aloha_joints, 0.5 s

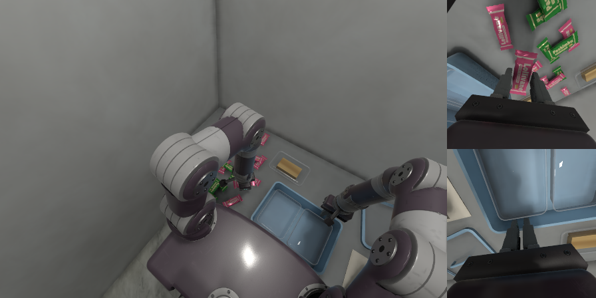R joints 0 43 35 90 -1 12 3, 422 -190 131, 0 0 -100, 5 100 0, 12. L joints -6 9 80 88 14 -12 -56, 342 170 132, 24 2 -97, 72 67 19, 39. Torso joints 823. Base. Camera 1 42 937, 45 33 -83, 58 -81 0
[-0.107, 0.164, 1.401, 1.543, 0.239, -0.207, -0.970, 0.42, 0.002, 0.742, 0.617, 1.575, -0.010, 0.203, 0.060, 0.13, 0.823, 0.000, 0.000, 0.000]

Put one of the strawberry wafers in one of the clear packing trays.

[-0.624, 0.556, 0.921, 1.618, 0.667, -0.311, -1.472, 0.39, 0.002, 0.740, 0.618, 1.579, -0.007, 0.200, 0.057, 0.13, 0.823, 0.000, 0.000, 0.000]
